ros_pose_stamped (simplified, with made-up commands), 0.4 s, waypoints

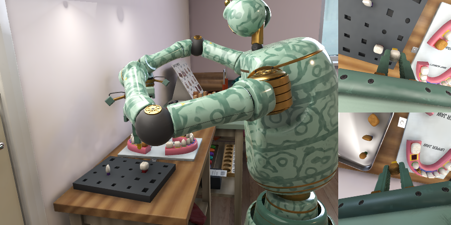R 582 -146 118, 1 1 -100, -44 90 1, 21. L 513 173 117, -1 0 -100, 1 -100 0, 21. Base. Camera 191 987 432, 25 -93 -26, -97 -24 -5
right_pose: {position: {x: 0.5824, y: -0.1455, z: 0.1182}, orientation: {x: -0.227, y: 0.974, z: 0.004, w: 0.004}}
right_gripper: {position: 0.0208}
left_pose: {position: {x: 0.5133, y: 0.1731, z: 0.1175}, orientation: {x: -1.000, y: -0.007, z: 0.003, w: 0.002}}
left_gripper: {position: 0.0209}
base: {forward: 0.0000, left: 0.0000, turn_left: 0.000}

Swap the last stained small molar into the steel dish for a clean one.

right_pose: {position: {x: 0.5977, y: -0.2385, z: 0.1124}, orientation: {x: -0.286, y: 0.958, z: 0.001, w: 0.002}}
right_gripper: {position: 0.0003}
left_pose: {position: {x: 0.5467, y: 0.0291, z: 0.1192}, orientation: {x: -0.994, y: -0.106, z: 0.000, w: -0.001}}
left_gripper: {position: 0.0003}
base: {forward: 0.0000, left: -0.0001, turn_left: 0.000}
